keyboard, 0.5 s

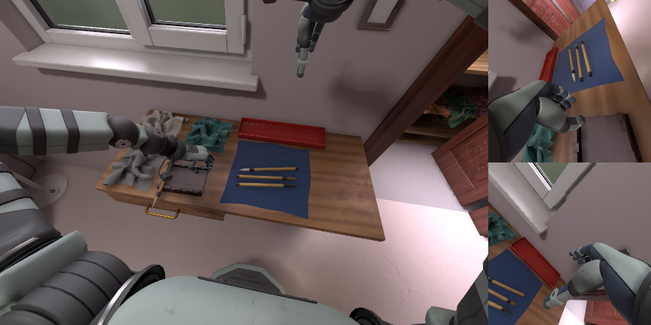R 115 190 388, 0 100 0, 17 0 98, 81, tips 13 -10 103, 18 89 104, 3 90 105, -11 90 102. L -139 530 341, 0 100 -1, -90 0 -43, 28, tips 13 -19 104, 18 -60 106, 3 -59 105, -10 -60 102. Base. Head 10 55. Camera 1409, 0 82 57, 100 0 0

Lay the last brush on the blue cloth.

L> a80 w7 e18 j1
